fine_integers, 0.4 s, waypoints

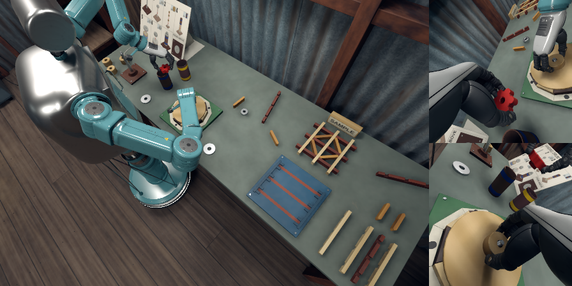R 368 -116 71, 0 0 -100, 27 96 0, 40, tips 15 18 124, 21 73 125, 4 73 125. L 366 57 194, 0 -1 -100, -90 43 0, 40, tips 15 -18 124, 21 -76 126, 4 -69 125. Base. Camera 217 -809 967, 15 44 -88, 85 -52 -12
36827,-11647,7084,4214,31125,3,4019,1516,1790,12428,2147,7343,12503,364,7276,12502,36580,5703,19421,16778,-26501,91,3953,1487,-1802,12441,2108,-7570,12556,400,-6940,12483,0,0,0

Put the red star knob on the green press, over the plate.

36839,-11635,6802,4214,31119,15,4668,1510,1386,12439,2110,7618,12511,405,7534,12508,36572,5705,19434,16779,-26500,91,2465,1587,-3602,12041,2057,-6106,12294,422,-6493,12362,-1,-4,0
